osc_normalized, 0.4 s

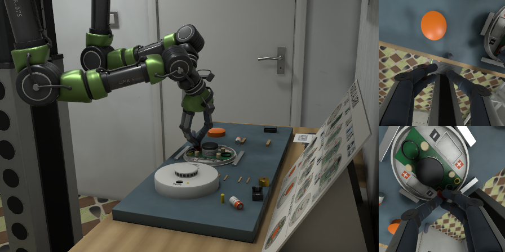R 438 20 68, -9 4 -100, -66 -75 3, 0, tips 0 -7 146, 12 9 147, -12 3 145. L 366 156 107, 0 0 -100, 17 -98 0, 17, tips 0 18 146, 12 -17 146, -12 -17 147. Base. Camera 798 -1022 431, -33 90 -28, 94 33 -3

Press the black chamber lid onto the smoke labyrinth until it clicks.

[0.007, -0.009, -0.014, 0.000, 0.000, 0.000, 1.00, 0.000, 0.000, 0.000, 0.000, 0.000, 0.000, 0.000, 0.000, 0.000, 0.000, 0.000, 0.000, 0.000, 0.000, 0.000, 0.72, 0.000, 0.000, 0.000, 0.000, 0.000, 0.000, 0.000, 0.000, 0.000, 0.000, 0.000, 0.000]
